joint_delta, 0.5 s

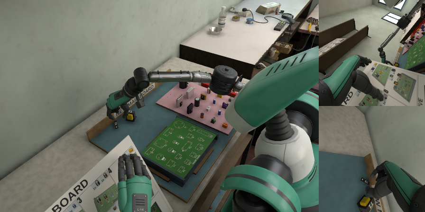R joints 121 2 -83 55 78 -63 4, 723 97 84, 17 -13 -98, 67 74 2, 18, tips 15 24 124, 15 70 125, 6 43 74, -10 40 66, -22 39 59. L joints 104 141 -68 129 6 52 79, 395 362 219, 74 -34 -59, -26 66 -71, 96, tips 15 12 123, 21 -106 124, 4 -106 125, -13 -107 122, -28 -104 102. Torso joints 65. Base. Camera 106 604 765, 48 -61 -63, -80 -60 -3

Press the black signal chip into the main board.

R468473487429515560402499t500500500i499500500m500500499r500500500l500500500 L500500498500500501499500 B500500500
